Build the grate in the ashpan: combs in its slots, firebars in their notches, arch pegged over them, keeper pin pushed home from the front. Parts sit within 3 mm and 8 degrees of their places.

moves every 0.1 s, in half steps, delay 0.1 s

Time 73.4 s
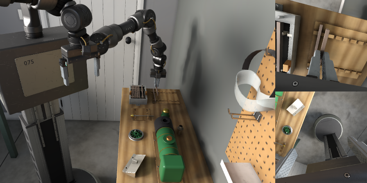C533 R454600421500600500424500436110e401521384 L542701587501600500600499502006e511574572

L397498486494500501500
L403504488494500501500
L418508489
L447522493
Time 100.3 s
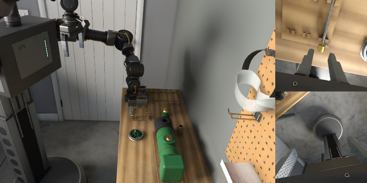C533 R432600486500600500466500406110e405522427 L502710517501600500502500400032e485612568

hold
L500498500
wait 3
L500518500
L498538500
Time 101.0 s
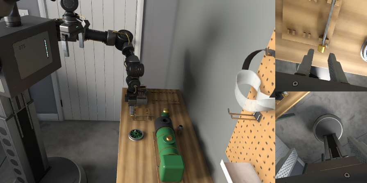C533 R432600486500600500466500406110e405521427 L502710517501600500502500400032e485613568

L498550500500500502500
L500544500
L500526500
hold
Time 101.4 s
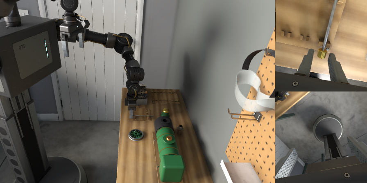C533 R432600486500600500466500406110e405522427 L502719517500600500502500400032e484618566

hold
hold
L500500500500500500468
hold
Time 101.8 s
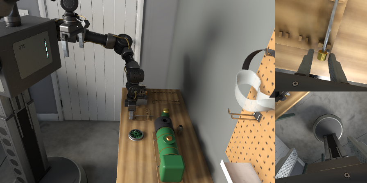C533 R432600486500600500466500406110e405522427 L502719517500600500502500400032e484618566

hold
hold
hold
hold
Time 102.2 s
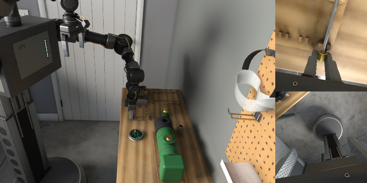C533 R432600486500600500466500406110e405522427 L502719517500600500502500400016e484618566

L500486500
L500460500e504468509
L492436508
L477426527
L458442550
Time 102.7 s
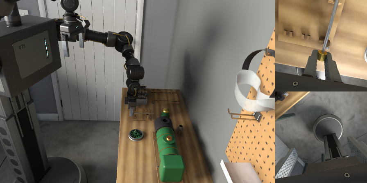C533 R432600486500600500466500406110e405521426 L501711518500600500502500400016e485611570

L444466570
L434490582
L431500587
L431500587
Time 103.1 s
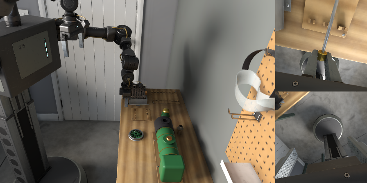C533 R432600486500600500466500406110e405521426 L490705532500600500502500400016e480609587

L431500585e462492588
L431500585
L431500585
L431498585
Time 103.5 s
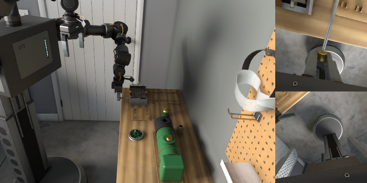C533 R432600486500600500466500406110e405521426 L477705548500600500502500400016e472608604

L431500587
L434502582
L440504573
L456514553
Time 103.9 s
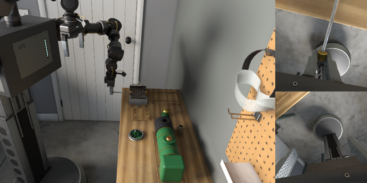C533 R432600486500600500466500406110e405521426 L464705565500600500502500400016e459608620

L476530530
L492534512
hold
L502506498
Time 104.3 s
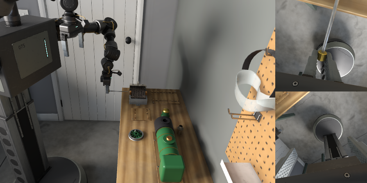C533 R432600486500600500466500406110e405521426 L459710570500600500502500400016e456610623

hold
hold
hold
hold
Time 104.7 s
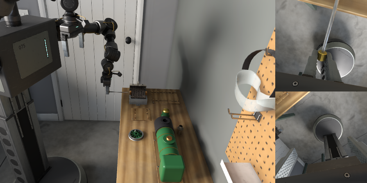C533 R432600486500600500466500406110e405521426 L459711570500600500502500400016e456610623

L506500501
L512500499498500498500
L512500499
L508500500
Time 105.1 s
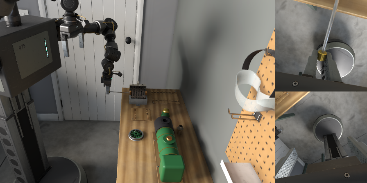C533 R432600486500600500466500406110e405521426 L461711570500600500502500400016e456610623

L506500499
L508498498
L512498499
L512498499
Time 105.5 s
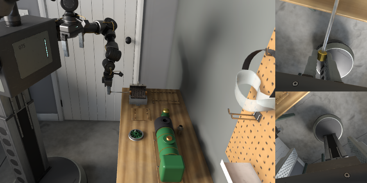C533 R432600486500600500466500406110e405521426 L462711570500600499502499400016e456610623

L516500500
L520500500
hold
hold
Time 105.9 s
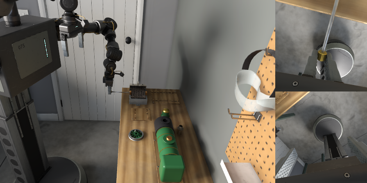C533 R431600486500600500466500406110e405521427 L463711571499600499502499400016e456610623

hold
L543500499e510492492
L569500499e519488484
L594500498
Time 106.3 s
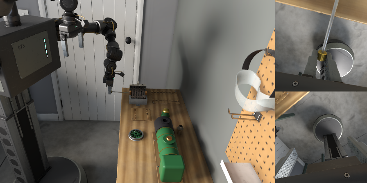C533 R431600486500600500466500406110e405521426 L466711571499600499502499400016e458609622

L600500499
L604500500
L600498500
L588498499
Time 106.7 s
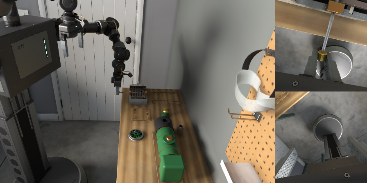C533 R431600486500600500466500406110e405521426 L481711571498600499502499400016e462608617

L574498500
L559500499
L553498499
L545498500
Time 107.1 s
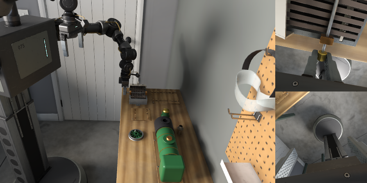C533 R431600486500600500466500406110e405521426 L491711571498600499502499400016e465608614

L541498499
L533498499
hold
hold
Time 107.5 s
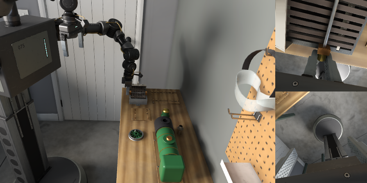C533 R431600486500600500466500406110e405521427 L494711571498600499502499400016e466608613

hold
hold
L510498498
L500498498
L498498498
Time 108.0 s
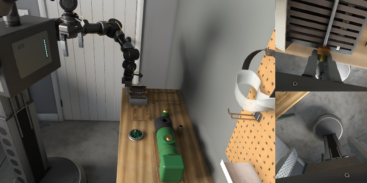C533 R431600486500600500466500406110e405521426 L494711571499600499502499400016e465608613

L497498497500500498516
hold
hold
L498500500
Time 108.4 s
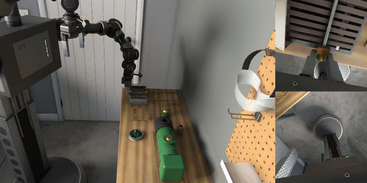C533 R432600486500600500466500406110e405521426 L494711571500600499502499400032e465608614

L498498502
L497476503
L494448499
L489418498
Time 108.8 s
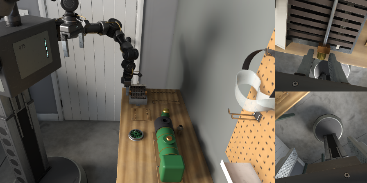C533 R432600486500600500466500406110e405521426 L494708571500600499502499400032e464606615

L487402499e488452519
L487394499
L490400500
L492416500e490452508
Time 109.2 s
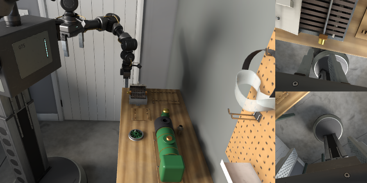C533 R432600486500600500466500406110e405521426 L491689571501600499502499400032e461597620

L492436500e495452503
L496464499
L498486498
hold
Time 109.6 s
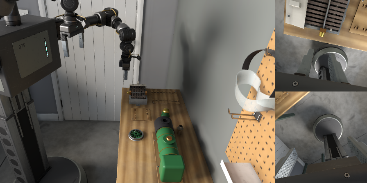C533 R432600486500600500466500406110e405521426 L490678571500600499502499400032e460591620

L500500500
hold
hold
hold
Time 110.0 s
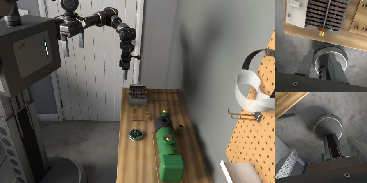C533 R432600486500600500466500406110e405521426 L490678571500600499502499400032e460591620

hold
hold
hold
hold
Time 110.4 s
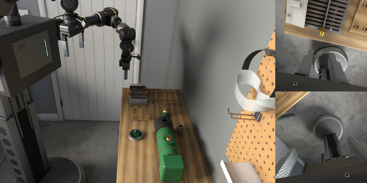C533 R432600486500600500466500406110e405521426 L490678571500600499502499400032e460591620

hold
hold
hold
hold
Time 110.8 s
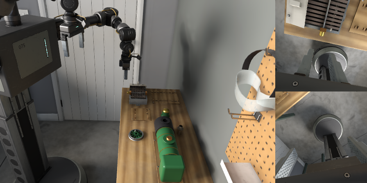C533 R432600486500600500466500406110e405521426 L490678571500600499502499400032e460591620

done
